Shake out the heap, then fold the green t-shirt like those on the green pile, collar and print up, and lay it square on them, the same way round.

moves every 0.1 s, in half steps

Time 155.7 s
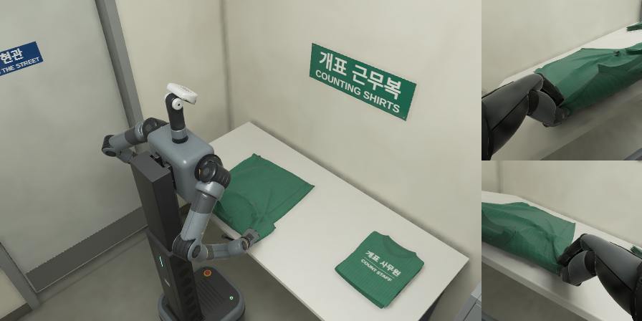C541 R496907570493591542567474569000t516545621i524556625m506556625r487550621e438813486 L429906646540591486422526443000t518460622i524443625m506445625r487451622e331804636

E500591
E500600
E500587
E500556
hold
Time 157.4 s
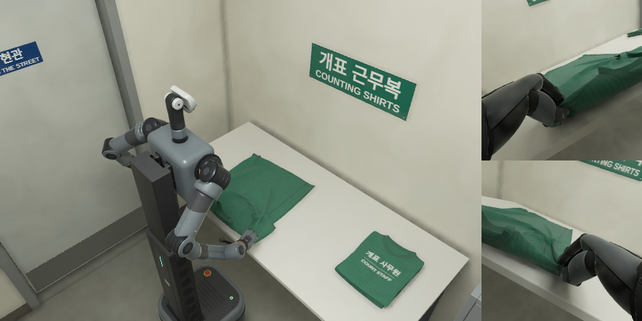C541 R496907570502587549565462566000t516545621i524556625m506556625r487550621e430814493 L429907646549587494426538445000t518460622i524443625m506445625r487451622e332806633

R497504500515502483500e481514531 L500504500515498483500i498520491
R499504502515502483500e491512519 L501504498515498483500
R498504499515502483500 L501502496515498483500e509520487
R498504499515500483500e504512511 L501504496515498483500
R499502502513500482500e513510503 L500504500516498485500e515520495
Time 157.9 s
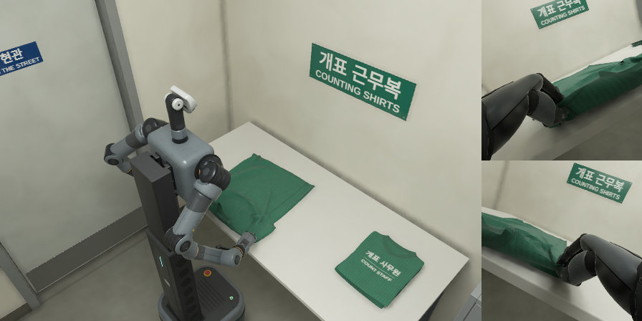C541 R496908570516578560558443559000t516545621i524556625m506556625r487550621e427818499 L429907646562579507434556451000t518460622i524443625m506445625r487451622e334811628

R499504502513502482500e514512502 L501504498515500483500
R497504500515502483500e516514503 L501506498515500483500
R497504500513500485500e518516500 L501506498515498483500
R500504500513500485500e523516501 L500504497515498483500
R497506500515502483500e526518501 L501504498515498483500e521526503
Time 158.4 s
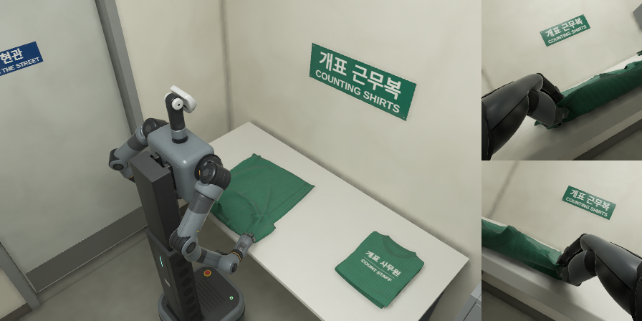C541 R496908570528566570548428549000t516545621i524556625m506556625r487550621e432821499 L430908646573566518444572459000t518460622i524443625m506445625r487451622e339818625

R499504502515502483500e527518503 L503504500515498483500
R499504502512502484500e529520504 L502506501513498485500
R499504502510500485500 L500506500512500486500
R500504500511500488500 L500504500512500486500e523522504
R500502500508500491500 L501504498509500489500
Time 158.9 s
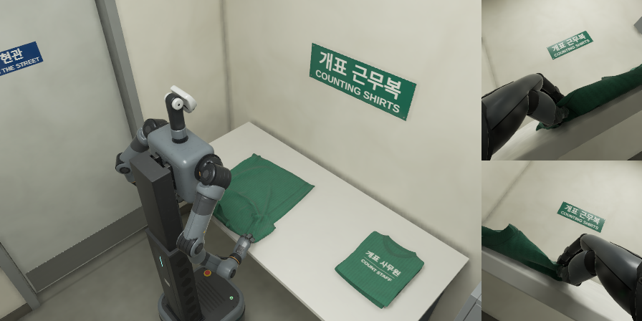C541 R496909570537554576539417540000t516545621i524556625m506556625r487550621e438826501 L430909646581553526455583468000t518459622i524443625m506445625r487451622e345824625

R499502502507500492500 L503502500505498494500m500511495e513512509
hold
hold
Lr500502499
hold
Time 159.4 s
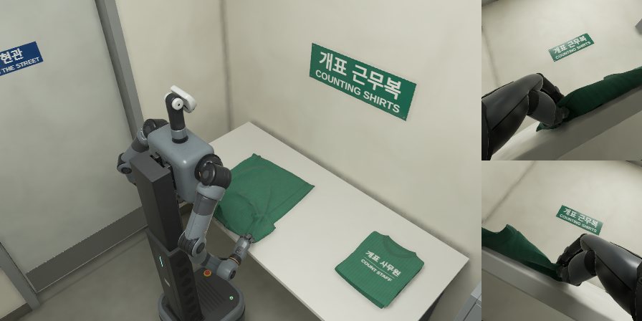C541 R496909571538551577536415538000t516545621i524556625m506556625r487550621e439828502 L430909646581552527457585468000t518460622i524443625m506445625r487451621e347826626

hold
hold
Lr500501500
R502502501
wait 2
L500500500501500498500
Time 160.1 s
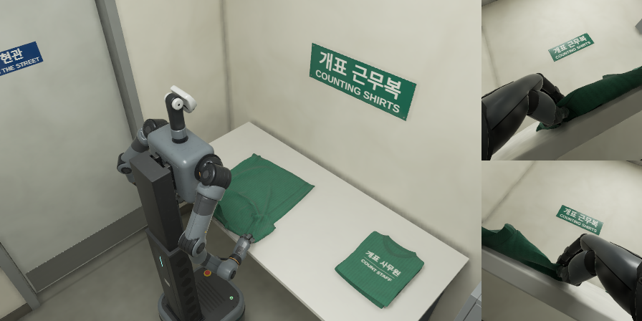C541 R496909571538551577536415539000t516545621i524556625m506556625r487550621e440828502 L430909646581552527457584468000t518460622i524443625m506445625r487452622e347826626

hold
hold
L500500500
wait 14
Rt504521490i499483493 Li498519492m500510495
Rt503512495i499489495m500495497r500503500 Lt501484494i499513495m500506497r500497500
Rt501498500i500498498m500500499r499507500 Lt499498499i500503498m500500498r499494499
Rt500490503i500502500m500502500r499507500 Lt499505501i500498499m500496499r499495498
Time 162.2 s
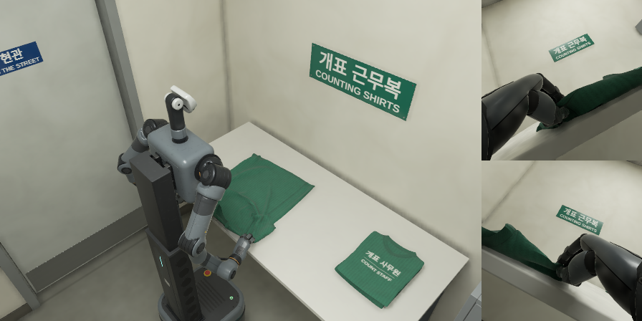C541 R496909571538551577536415539000t516544621i524557625m506557624r487553621e440828502 L430909646581551528457585469000t518460622i524443625m506444625r487449621e347826626

Rt500489503i500503500m500502500r499507500 Lt499506501i500498499m500496499r499493500
Rt500490502m500502500 Lt499506502i500498500r499494501
Rt500494500i500504500m500504500r500504500 Lt499506501i500496500m500496500r499492501
Rt500496500i500504500m500504500r500504500 Li500496500m500496500r499494500
hold
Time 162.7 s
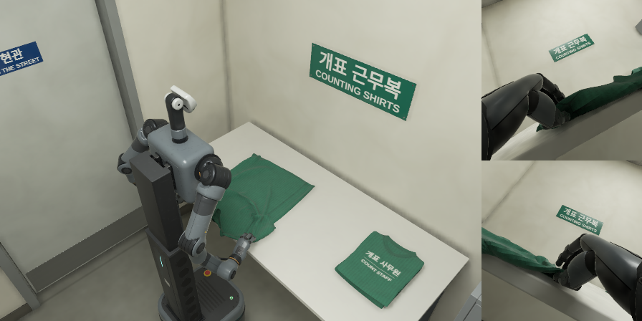C541 R496909571538551577536415539014t516531624i525562625m506562624r486562621e440828502 L430909646581551528457585469014t516469624i525438624m506438624r486438621e347826626

Rr500502500
Rt500497500i500503500m500503500r500504500 Lt500503499i500497500m500497500r500497500
Rt500496500i500504500m500504500r500504500 Lt500504500i500496500m500496500r500496500
Rm500504500
Rr500502500
Rt501496500i500502500m500502500r500502500 Lt500502500i500498500m500498500r500498500
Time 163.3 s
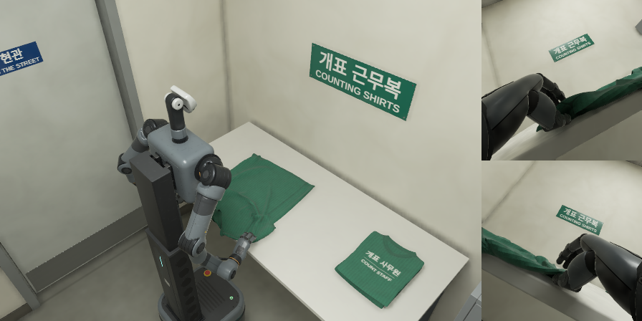C541 R496909571538551577536415538022t516528624i525567625m506567624r486567621e440828502 L430909646581551528457585469023t516472624i525434625m506433624r486433621e347826626

hold
Rt501496500
Rt500495500
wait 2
R500500494t499495501 L497500500
R499498486499502502500 L487496502499502502500
R498492475497502503500t499494501 L475492504497504503500
R499486462496500505500t499495501 L462488504495504503500
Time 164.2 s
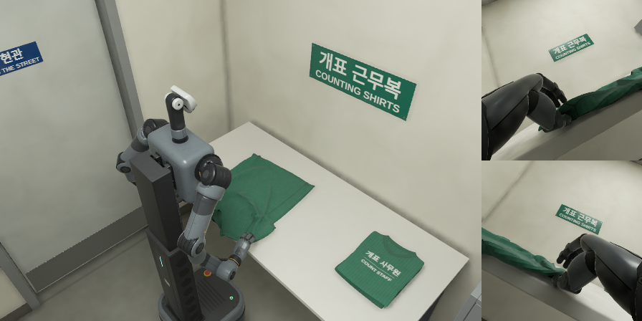C541 R496909569538552577537416539026t517526623i525568625m506568624r486568621e438826501 L428908646581552527456584469025t516474624i525432625m506432624r486432621e345824627

R503480454495500506500t499495501i500501500m500502500r500502500 L457484510493504505500t501502500i500498500m500499500r500498500
R513476458491500508500t500501500 L460478521489504509500
R522472463488500511500t500501500i500503500m500503500r500503500 L468474530487506512500t500504500i500497500m500497500r500497500
R528470466485502514500 L472470534483506517500
R528470468485502517500t500498500i500504500m500503500r500503500 L475468537483508520500t500503500i500497500m500497500r500497500
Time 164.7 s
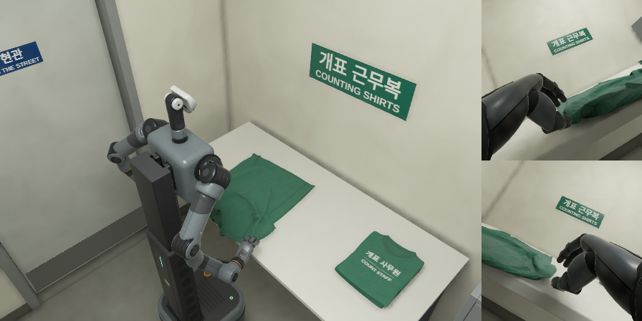C541 R500902557533563571545424547032t517522624i526570625m506571624r485571621e435817491 L418902652577562516446575462032t517477624i526429625m506429624r485429621e336811635

R528468471485500517500 L478466534483508520500t500502500m500497500
R527466473484500515500i500503500m500503500r500503500 L479464532483506517500t500503500i500497500m500497500r500497500
R525464474484500515500t500498500i500502500m500503500r500503500 L482464529483506517500t500503500i500497500m500497500r500497500
R521464479484500515500t500497500i500502500m500503500r500503500 L483464528483506520500t500503500i500497500m500497500r500497500
R519462485481502513500t500496500i500503500m500503500r500503500 L486464528483504520500t500503500i500497500m500497500r500497500
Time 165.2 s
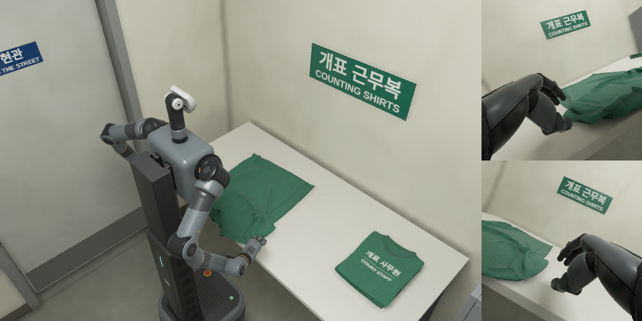C541 R506894550522577560555439557039t516519624i526574625m506575624r485575621e435804481 L412894660564577500432557455040t517481624i526425625m506425624r485425621e330792648

R519462490479504511500 L492466527484502515500t500503500i500497500m500497500r500497500
R521466497484502510500t500496500i500504500m500504500r500504500 L496470526488500511500t500504500i500497500m500497500r500497500
R523470507486502507500m500503500r500503500e486488501 L501474523491500511500
R523472507486502507500t500499500i500501500m500501500r500501500e458512530 L506476524491500511500
R530470511482504508500t500497500i500503500m500503500r500503500e473510522 L511470533489498512500t500503500i500497500m500497500r500497500
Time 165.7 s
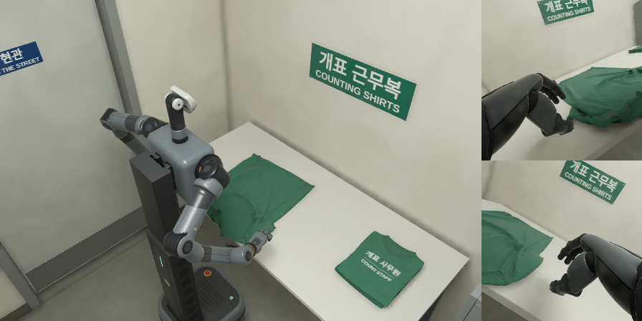C541 R511885550516587547561454565048t516515624i526579625m506579625r485579621e431798480 L411886666554583489425543450048t517485624i526422625m506421624r485421621e332778658

R542462519478504510500t501498500i500502500m500501500r500501500e528488480 L516462543488498514500t500502500i500498500m500498500r500498500
R556454530475504510500t501495500i500505500m500504500r500505500 L526458547487498515500t500504500i500495500m500496500r500495500
R562454536477504511500t500498500i500502500m500502500r500502500 L534458549485498517500t500502500i500498500m500499500r500498500
R559456536481504510500t500496500i500504500m500505500r500504500 L536460547487498515500t500504500i500496500m500496500r500496500
R551460536482502508500t500498500i500502500m500502500r500502500 L532464542489498512500t500502500i500499500m500498500r500499500
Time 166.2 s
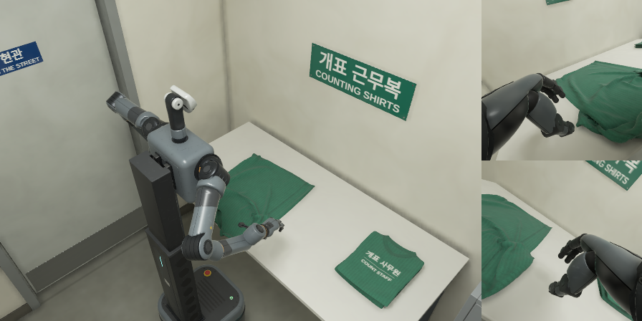C541 R524874556508596527567475570056t517511624i527583625m506583624r484583621e456789468 L417876677543588479421525444055t516489624i527417625m506417624r484417621e342762671

R536468532485502505500t500497500i500503500m500503500r500503500 L523474531492498509500t500504500i500497500m500496500r500497500
R524476524490502502500 L514482523495500506500m500498500
R511486512494500500500 L507490514497500503500
hold
hold
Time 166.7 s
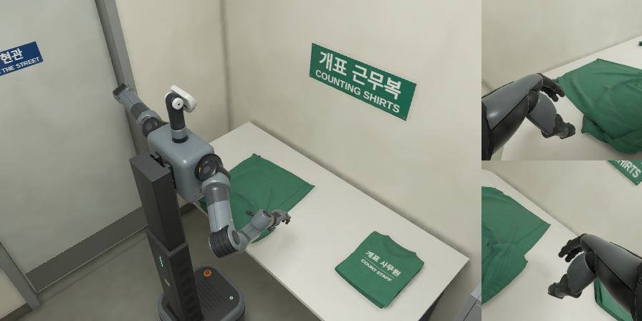C541 R530869561505598518568483571061t517508624i527586625m506586624r484586621e476781466 L421872683538589475420518442062t516493624i527414625m506414624r484414621e349755675

hold
hold
L502498501498498499500
L506496500494494498500
L511494496487486494500
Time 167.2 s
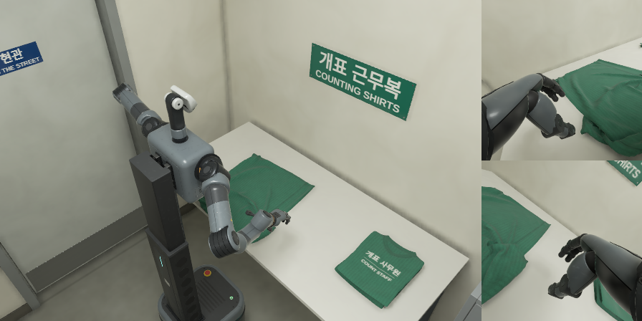C541 R530869561506598518568483571062t517508624i527586625m506586624r484586621e476781466 L421871682539589475421518441062t516493624i527414625m506414624r484414621e349755675

L518490495480478490500
L522484496471470488500
L527480497464464484500
L530476500456458480500
L534472503450450475500
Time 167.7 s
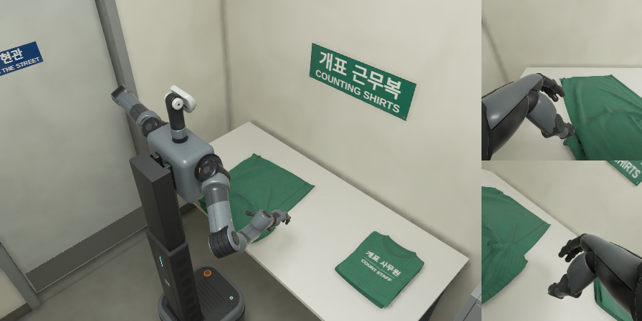C541 R530869561506598518568483571062t517508624i527586625m506586624r484586621e476781466 L428866681559573465444505417062t516493624i527414625m506414624r484414621e346757674

L536470508443444471500
L535466512436440467500
L532464521430436462500
L529464528425430458500
L521466534421428454500e482526484
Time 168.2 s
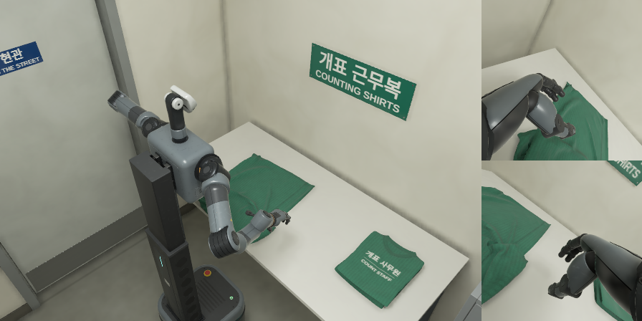C541 R530869561506598518568483571062t517508624i527586625m506586624r484586621e476781466 L438855686593527477490458410062t516493624i527414625m506414624r484414621e341764670

L511470539416426450500e486526485
L503478542412422446500e480530480
L494486543410420442500e477536475
L484496539408420438500e482532479
L477506536409420436500e483532477
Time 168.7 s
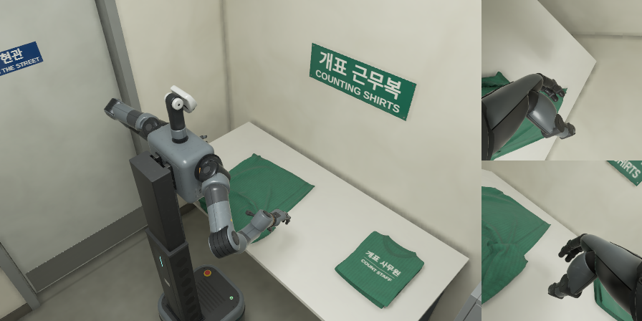C541 R530869561506598518568483571062t517508624i527586625m506586624r484586621e476781466 L438849700588484544498404471062t516493624i527414625m506414624r484414621e337771665

L472518529408418435500e483534474
L470528516409416434500e484536473
L470534503412416433500e487534475
L473540492415418433500e488534474
L477544480416420435500e490530475
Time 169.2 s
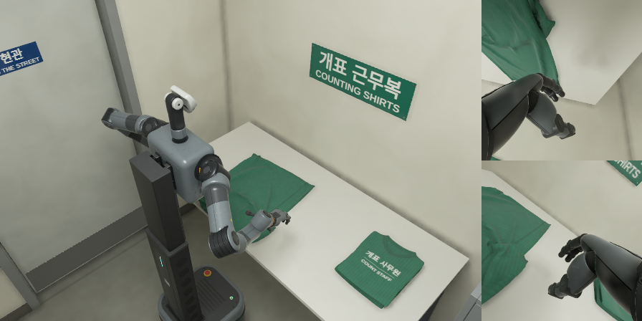C541 R530869561506598518568483571062t517508624i527586625m506586624r484586621e476781466 L428858705525511596438426525062t516493624i527414625m506414624r484414621e332780658

L485542471419420437500e491528476
L491540465424422441500e494530476
L497538458428426445500e494528476
L503534454432428451500e496528478
L508526454436432454500e497524479
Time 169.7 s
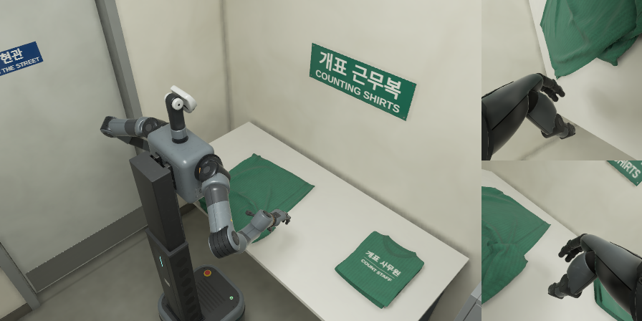C541 R530869561506598518568483571062t517508624i527586625m506586624r484586621e476781466 L425870694486572568401483497062t516493624i527414625m506414624r484414621e331788652

L513522455442438460500e497522482
L516518455447442464500e499520483
L516512461453448469500e499518483
L515508465460456473500e499512486
L514506469466462478500e499512489
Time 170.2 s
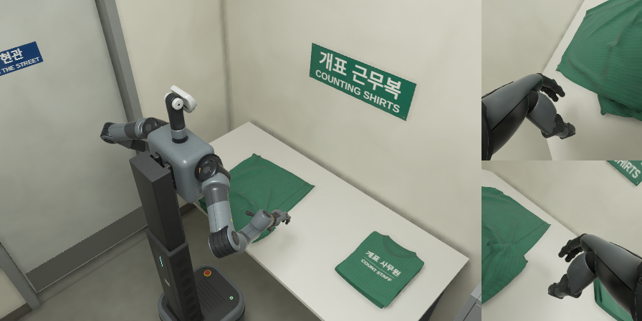C541 R530869561506598518568483571062t517508624i527586625m506586624r484586621e476781466 L429876681491598519413502450062t516493624i527414625m506414624r484414621e330793647

L511504475472470483500e499512489
L510502482479478487500e499508492
L508502488485484492500
L505500494493492496500
L501500498
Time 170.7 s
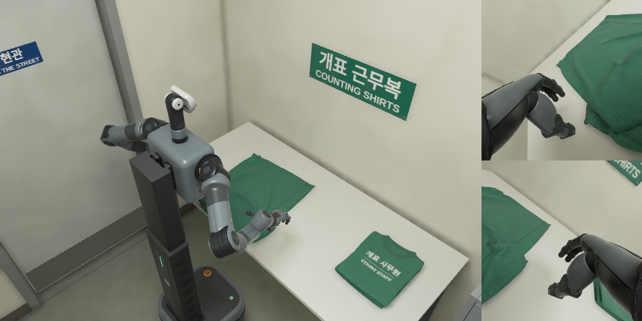C541 R530869561506598518568483571062t517508624i527586625m506586624r484586621e476781466 L431876676500600500425500434062t516493624i527414625m506414624r484414621e330796645

L500500500500500500500
hold
hold
R499504510t500499500r500501500 L500502500i500499500m500499500r500499500
R499510523497500500500i500501500m500501500 L500506500500502500500t500501500i500498500m500498500r500498500
R500516537496500502500 L500512500
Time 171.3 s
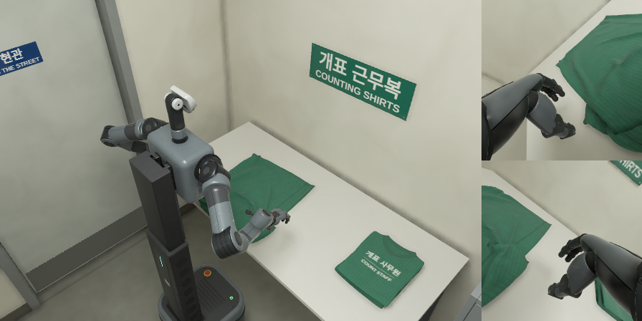C541 R529871564506598517568484571063t517507624i527586625m506586624r484587621e478783467 L431877676500600500424500435064t516493624i527413625m506413624r484413621e330796645

R499522547495500503500t500499500i500502500m500502500r500501500 L501518498500502500500t500503500i500497500m500497500r500497500
R498528554492500503500i500501500m500501500e571534528 L504524498500504500500
R495534557492500503500t500498500i500501500m500501500r500502500e569542534 L503528497500504500500t500503500i500498500m500498500r500498500
R496538555492500503500i500501500m500501500e555552538 L501530498500504500500i500498500m500498500r500498500
R495540551492500503500m500502500 L501532498500504500500t501503500i500497500m500497500r500497500
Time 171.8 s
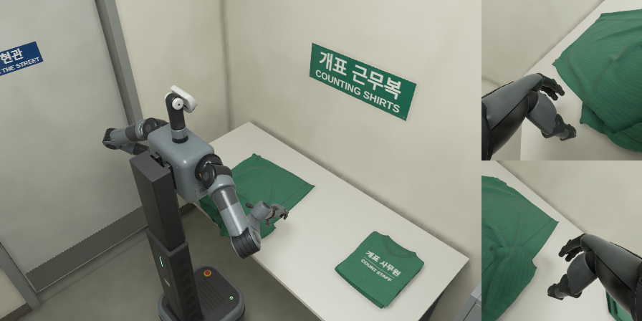C541 R529879578503599510569491572066t517506624i527588625m506588624r484588621e495794474 L432884676500600500422500437070t516497624i528410625m506410624r484410621e332800644

R494540546492500503500i500501500 L500534497500504500500
R494542540492500503500t500498500i500502500r500501500 L501536496498504499500t500503500i500498500m500497500r500497500
R495544533492500503500 L501536498498504499500t500503500i500498500
R496546529492500503500m500501500r500501500 L501538498500504500500t500503500i500497500m500497500r500497500
R496548523493500502500r500501500 L500540497500506500500m500498500
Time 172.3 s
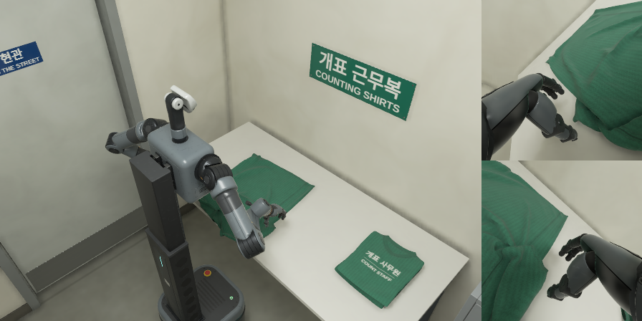C541 R528892587501600502570498572069t516504624i527590625m506590624r484589621e499809484 L432894675500600500420500440079t517501624i528406625m506406624r483405621e334805643

R494550516496500502500 L501542498500506500500r500499500
R494552510 L500544497500508500500
R495554509499500502500 L501546498501508498500
R496552507 L500544497501508498500e513520501
R497548503 L501540498500506500500e513516506
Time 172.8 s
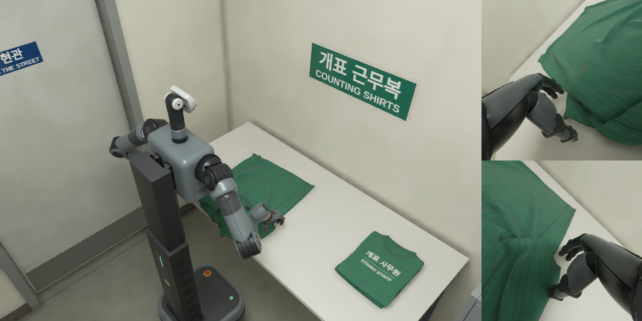C541 R527906589499600500570501572070t516504624i527590625m506590624r484590621e497819491 L433906675500600501416500446080t517502624i528405625m506405624r483405621e338811642

R499538502 L500532500500506500500e511514502
R499526502 L500522500e508512497
R500512500 L498510499500502500500e504506498
Rt500499500r500499500 L500502500e500502500
Rt500503500i500498500m500498500r501494500
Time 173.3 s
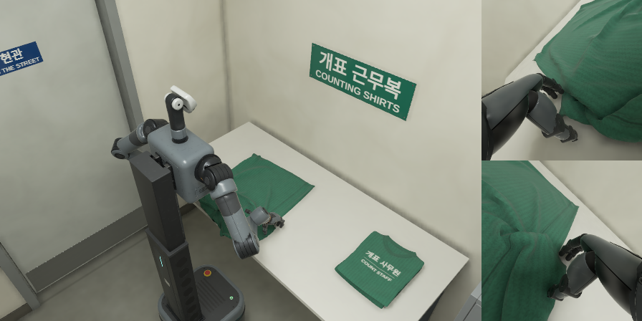C541 R527910590500600500570500572070t516503624i527590625m506590624r484589621e495822493 L433910675500600500414500448080t517502624i528405625m506405624r483405621e340814642

Rt501505500i500497500
Rt501506500i500497500 L500500500
Ri500497500m500498500r500497500
Rt500496500i500503500m500502500r499506500
hold
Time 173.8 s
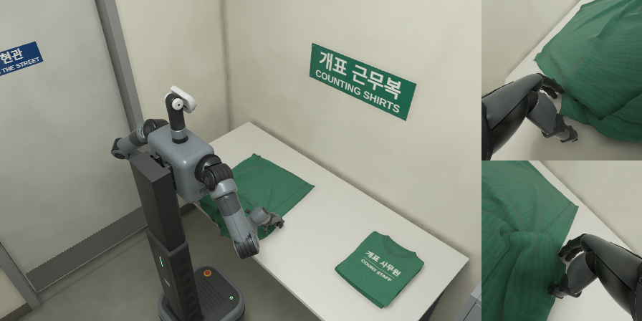C541 R527910590500600500570500572065t517507624i527588625m506589624r484587621e495822493 L433910675500600500414500448080t517502624i528405625m506405624r483405621e340814642

R500502500 L500502500
R500504500 L500504500
R500504500 L500504500
R500504500 L500504500
R500504500 L500504500
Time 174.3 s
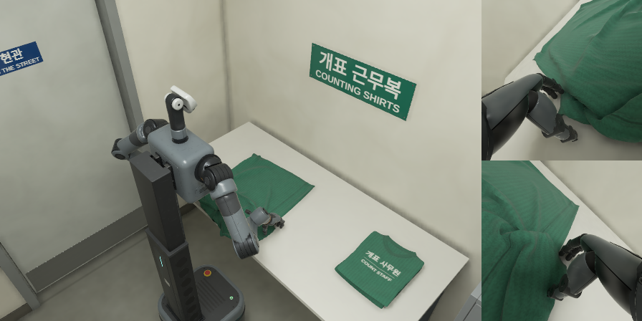C541 R527911590500600500570500572070t517504624i527590625m506590624r484590621e494822493 L433911675500600500414500448080t517502624i528405625m506405624r483405621e340814642

R500504500 L500504500
R500504500 L500504500
R498504499t500499499 L500504500
R498504499 L500504500
L500504500
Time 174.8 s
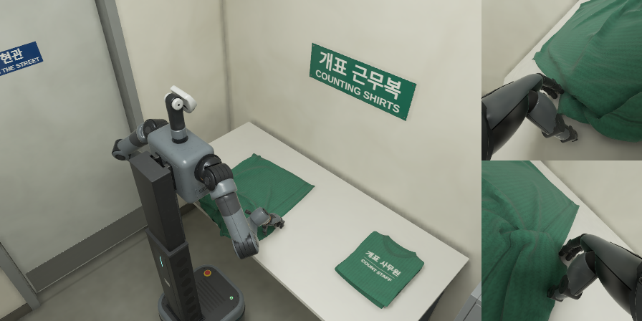C541 R527912590500600500570500572070t517503623i527590625m506590624r484590621e494823494 L433913675500600500414500448080t517502624i528405625m506405624r483405621e340815641

L500504500
Rt500503500i500498500m500497500r500498500 L500504500t500498500i500503500m500503500r500502500
Rt500506501i500499500m500499500r501494500 Lt500497500i500502500m500501500r501506500
Rt500510501i500496500m500497500 L500504500t500491501i500505501m500503501
R500504500t500513500i500495500m500497500 Lt500484501i499509501m500506500r500505500
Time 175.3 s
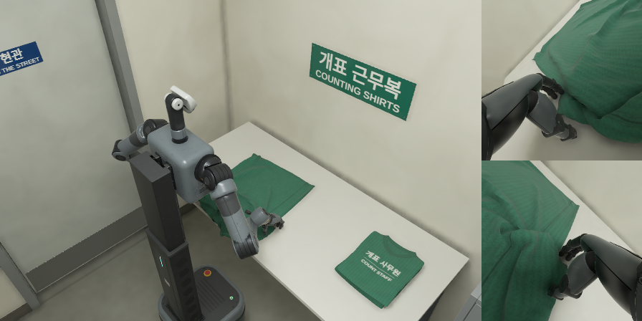C541 R527912590500600500570500572064t517508624i527587625m506589624r484585621e494823493 L433913675501600501414501448073t517497624i528408625m506407625r484410621e340816641

Rt501512500i500494500m500496500r500498500 Lt500485500r500503500
Rt501517499i499492500m500494500r500497500 Lt501479499i499513500m500507500
Rt501512499m500494500r500495500 Lt501481497i499512499m500507499r500504500
R502504501t500507499m500495500r501494500 Lt500512499i500496499m500499500r500498500
Ri500497500m500495500r501493500 L497504500t500521500i501490499m500496500
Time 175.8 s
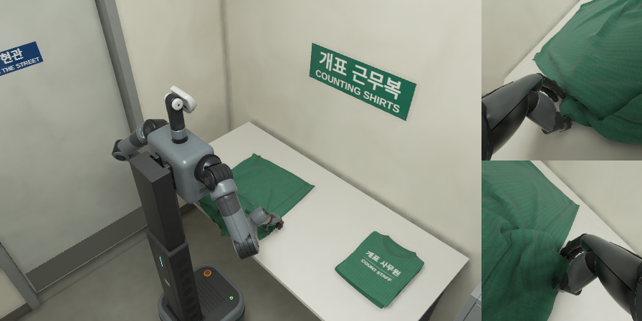C541 R527912590499600500570501572041t517522623i526579625m506581624r485579621e495823494 L433913675501600500414501448052t517484624i527417625m506414624r484413621e340816641

R500502500r501494500 Lt500519500i501488499
Rt500499501r500495500 Li501492499
Rm500498500 L502502501t500501500
Rr500498500 Lt500497500i500503500m500502500r500503500
R500504500t500497500i500501500m500501500r500501500 L500504500t500493500i499506501m500501500r501506500
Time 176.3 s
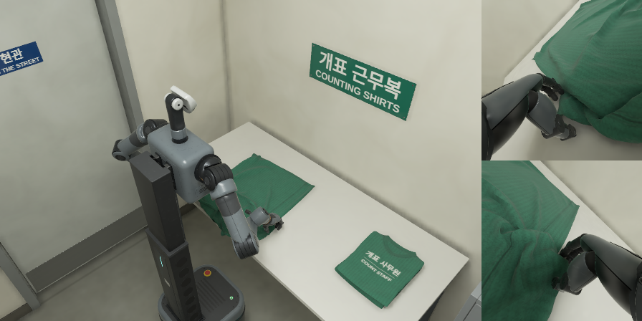C541 R527911590499600500570500572039t517522623i526577625m506577624r485573621e494823493 L433913675501600500414501448068t517495623i528409624m506412624r484412621e340816641

Rt500492500i500504500m500504500r499506500 L500504500t500489500i499509501m500502500
Rt500490500i501505500m500505500r499510500 Lt500490500m500503500r500505500
Rt500490501 Lt500501500i500503500m500501500r500498500
Rt500492501 Lt500505500i500501500
Rt500494500i500501500m500501500 Lt500507500
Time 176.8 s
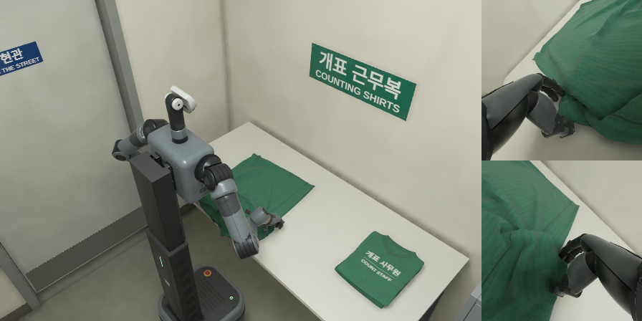C541 R527911590499600500570501572054t517511624i527582625m506582624r484582621e494823494 L433913675501600500414501448061t517491623i527414624m506414624r484414621e340816641

Rt500496500 Lt500506500
Rt500501500i500498500m500498500r500498500 Lt500499500i500503500m500503500r500502500
Rt500507500i500497500m500499500r501494500 L498502499t500494500m500501500r501506500
Rt501513499i500494499m500497500 Lt500488500i500506500m500502500
Rt501519498i499492499m500496500 L500504500t501483499i499509500m500503500r500504500
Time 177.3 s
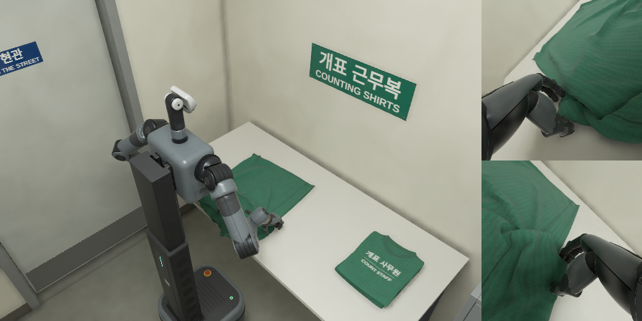C541 R527911590499600500570501572046t517516623i526577624m506580624r485577621e494823494 L433913674501600500414501448054t517487624i527417624m506416624r484419621e340816641

Rt501519497i499491499m500494499r500497500 Lt501488499m500504500r500503500
Rt501513498i499492499m500494499r500495500 Lt500491499i499507500m500505500r500505500
Rt500505500m500494500r501493500 Lt500497500m500505500r501506500
R500504500t500499501i500498500r501493500 Lt500499500i500504500m500504500r501506500
Rt500497501r500494500 Lt500501500m500503500r500505500
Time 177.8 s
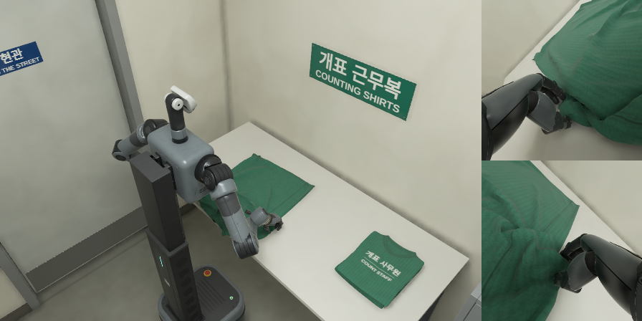C541 R527912590500600500570500572023t517531622i526569623m506572624r485569621e494823494 L433913675501600501414501448036t517476623i526425624m506423624r485426621e341816641

Rt500496501i500500501m500498500 Lm500502500r500504500
Rr500498500 Lt500502500
Rt499495501i500501500r500501500 L497506500r500501500
Rt499494502i500501501m500499501r500504500 Lt500501501m500502501r500498500
Rt499493502 L497504500m500500501r500500499
Rt499493502 Lt500492499i500505500m500502500r500501500
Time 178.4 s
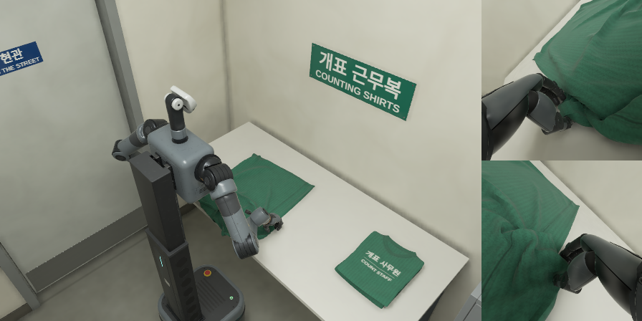C541 R527912590500600500570500572027t517527623i526570625m506570625r485570621e494823494 L433913675501600500414501448036t517478623i526426624m506425625r485428621e340816641

R498504499t500493502 Lt501485497i499509499m500504499r500502500
Rt500497501i500498500m500499500r500497500 Lt501482495i499511498m500506498r500502500
Rt501504499i500495499m500498499r501492500 Lt501484496i499511498m500507499r500503500
R500504497t501510498i499493499m500496499 Lt501488496i499508498m500506499r500504500
Rt501516496i499491498m500495499 Lt501492498i500506499m500505499r500504500
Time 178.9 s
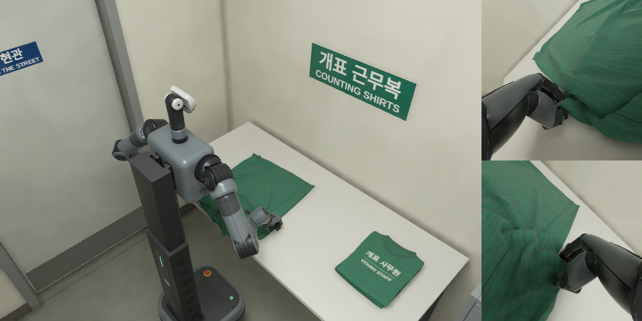C541 R527911590499600500570501572023t517527623i525565625m506568624r486564621e494822493 L433913675500600500414501448005t518457619i525439622m506433623r486432621e341816641

Rt501518495i499491497m500495498 L500504500t500496500m500504500r500504500
Rm500496499r500498500 Lt500500501i500503500m500502500r500504500
Rt501505499i500497499r500497500 Lt499503502i500501501m500501501r500504500
R499502502t500500501i500499500 Lt499504502i500500501r500504500
Rt500498501 L498504499t499505502i500499501m500500501
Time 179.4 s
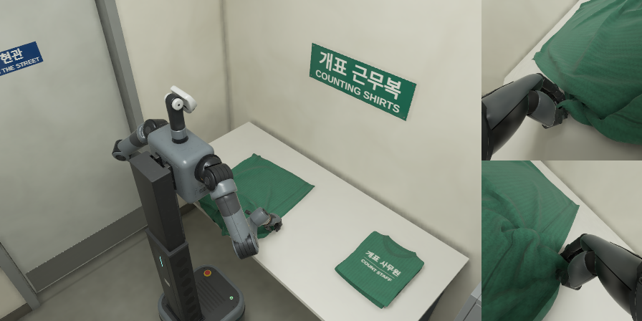C541 R527912590500600500570500572006t517539621i525560623m506563623r486560621e494823494 L433913675501600500414501448005t518460621i525440623m506436624r486438621e341816641

R500502500t500497502i500500501m500500501r500498500 Lt500504502i500498501r500502500
R500504500t500496502 Lt500504501r500502500
Rt500495502i500500501 Lt500503501
Rt500496501m500499500r500499500 L498504499t500503501i500498501
Rt500496501r500500499 Lt500504501r500499500
Ri500499500m500498500r500502500 Lm500502500r500498500
Rt500498501m500500501r500499500 Lt500501500i500498501m500500501r500499500
R500504497t500503500i500496499m500499500 Lt500495499i500501500m500501500r500501500
